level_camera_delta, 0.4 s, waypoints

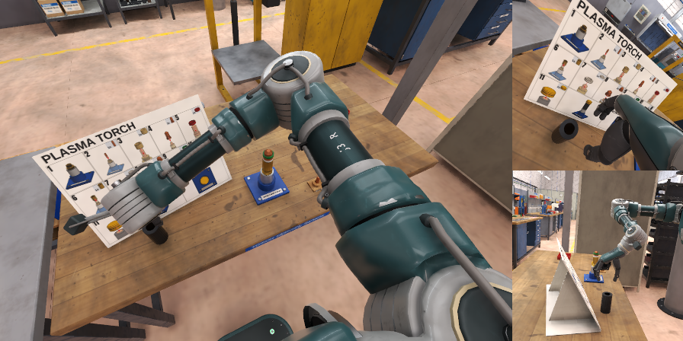R -253 518 268, 0 100 1, -41 -1 91, 56, tips 15 11 124, 24 82 126, 7 82 125, -10 40 66, -21 39 60. Base. Head -24 53. Camera 657, 0 80 61, 100 0 0

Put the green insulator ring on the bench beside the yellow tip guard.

R632454576500500500501t500500500i500500500m500500500r500500500l500500500 B500500500
